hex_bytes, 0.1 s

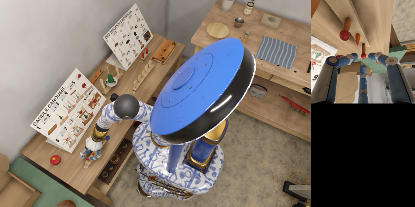R -375 1199 376, -45 81 -37, 24 -29 -93, 31, tips 0 -23 146, 20 12 146, -21 12 147. Base. Camera 1281, 0 86 51, 100 0 0

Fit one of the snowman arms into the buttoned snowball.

7FD7FC829800800800D258007E180D82881A81A7CA82481A800800800
